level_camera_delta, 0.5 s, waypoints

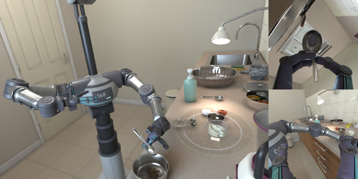R -217 277 703, 81 7 58, 58 4 -81, 83, tips 0 -50 96, 8 49 97, -8 49 97. L -2 403 504, -37 -19 -91, 63 -77 -10, 0, tips 0 8 84, 8 -2 84, -8 -6 86. Camera 509, -4 36 93, 99 12 0

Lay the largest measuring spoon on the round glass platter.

R500500500 L500501501506503490500t500497498i500499500m500505497
